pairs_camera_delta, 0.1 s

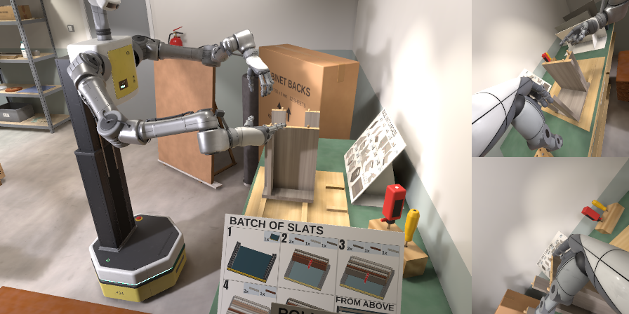R 109 -125 1168, 45 -47 76, 89 30 -34, 72, tips 9 -9 133, 16 111 135, 7 47 80, -11 43 71. L 95 -289 1466, 3 89 45, -62 -34 71, 67, tips 12 -9 134, 25 -93 135, 7 -93 136, -12 -93 132. Base. Camera 1509, -3 -89 -45

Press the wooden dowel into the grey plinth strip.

R: position x=+0 y=-4 z=+1 rotation rx=-7.1 ry=-2.3 rz=-0.6 grip=-14 thumb thumb_x=+2 thumb_y=+12 thumb_z=+1 index index_x=+0 index_y=-9 index_z=+1 middle middle_x=+0 middle_y=-1 middle_z=-1 ring ring_x=+0 ring_y=+0 ring_z=+0 | L: position x=+0 y=+0 z=+0 thumb thumb_x=+0 thumb_y=+1 thumb_z=+0 index index_x=+1 index_y=+1 index_z=+0 middle middle_x=+0 middle_y=+0 middle_z=+0 ring ring_x=+0 ring_y=+0 ring_z=+0 | base forward=+0 left=+0 turn_left=+0.0
